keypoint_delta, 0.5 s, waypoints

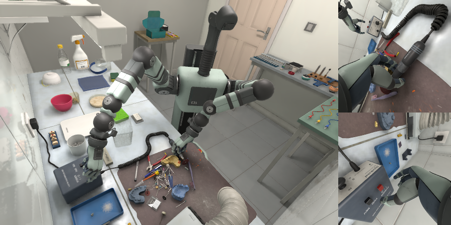R -240 618 378, -62 77 -11, 46 26 -85, 41, tips 12 3 104, 13 76 106, 5 37 63, -8 34 56. L 132 709 574, 7 99 -13, 89 0 45, 28, tips 13 -19 105, 20 -60 105, 5 -59 105, -8 -34 56. Base. Camera 728, 7 62 78, 99 -11 0

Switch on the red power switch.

R498507499503502497499500505t500501500i500500500m500500499r500500500 L499500498493499497506499504t500495500i500503500m500505500r500500501 B500500500
